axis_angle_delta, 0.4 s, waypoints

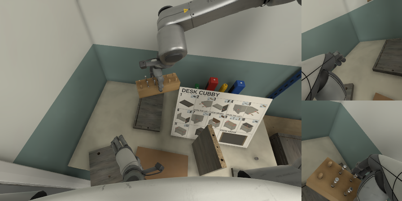R 515 -70 1131, -21 -5 -98, 96 16 -21, 55, tips 13 16 134, 26 86 136, 7 87 136, -10 87 131. L 277 59 943, 24 -9 -97, -80 -58 -14, 104, tips 6 39 115, 25 -142 111, 7 -143 113, -11 -144 108. Base. Head -5 56. Camera 125 -7 1587, 56 -5 -83, -9 -100 0

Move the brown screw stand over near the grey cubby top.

right position: -1.4 12.5 -10.6; rotation: 0.04 0.01 1.00 25.0; gripper: 4.0; thumb: 0.3 4.5 -1.4; index: -0.3 -2.7 -0.5; middle: -0.1 -1.7 -0.4; ring: 0.0 -0.7 -0.1
left position: 0.0 0.0 -0.1; thumb: 0.0 0.0 0.0; ring: 0.0 0.0 0.0
base: 0.0 0.0 0.0
